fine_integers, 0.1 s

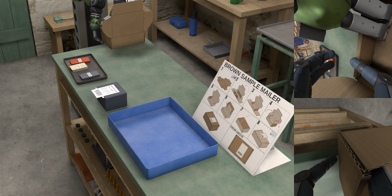R 510 -118 872, 30 31 -90, -13 95 29, 14, tips 0 -20 146, 12 11 147, -12 11 147. L 562 -126 955, 9 -72 -69, 6 70 -72, 28, tips 0 22 145, 12 -23 146, -12 -24 147. Base. Camera 2642 -864 1878, -76 37 -54, 44 90 0
51027,-11819,87235,-1126,27794,4420,1407,0,-2000,14574,1152,1120,14746,-1152,1115,14723,56200,-12625,95530,248,27938,-11858,2816,0,2194,14457,1152,-2310,14639,-1151,-2354,14700,0,0,0

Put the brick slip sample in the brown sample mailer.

51086,-11949,87168,-1121,27798,4411,682,0,-1299,14274,1152,520,14446,-1151,615,14423,56206,-12607,95357,234,27951,-11854,3025,0,2494,14557,1152,-2298,14645,-1151,-2337,14715,12,-12,0
